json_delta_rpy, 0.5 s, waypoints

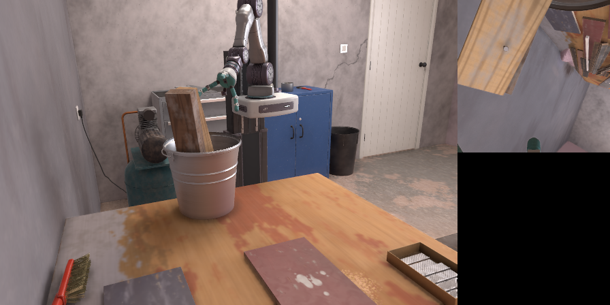R 330 -329 416, 53 -64 -56, 80 60 6, 119, tips 0 -86 112, 74 43 112, -74 43 112. Camera 1442 -806 584, -87 40 -30, 43 90 -4

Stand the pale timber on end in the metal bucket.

{"arm": {"position": {"x": -6.5, "y": 9.7, "z": 12.0}, "rotation": {"roll": 3.0, "pitch": 2.5, "yaw": 0.0}, "thumb": {"thumb_x": 0.0, "thumb_y": 0.6, "thumb_z": -0.3}, "index": {"index_x": -1.3, "index_y": -0.2, "index_z": 0.4}, "middle": {"middle_x": 0.5, "middle_y": -0.2, "middle_z": -0.4}}}
